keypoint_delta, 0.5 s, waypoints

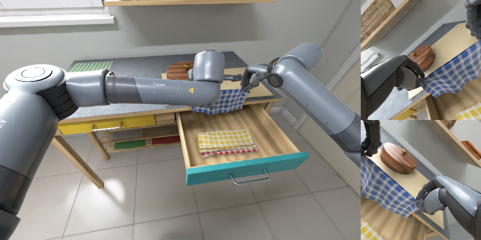R 274 335 524, -5 98 19, -23 -20 95, 0, tips 19 42 122, 24 56 123, 6 49 125, -14 43 56. L 73 333 493, -2 98 21, 11 21 -97, 0, tips 18 -51 121, 25 -66 124, 6 -60 124, -14 -42 56. Base. Head 0 45. Camera 1216, 0 71 71, 100 0 0

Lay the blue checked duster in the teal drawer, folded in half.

R517544508498500500498500500t502525488i499489495m500484490r500499501 L516544502500500500500500500t503477486i499511497m500513494r500500500 E505499
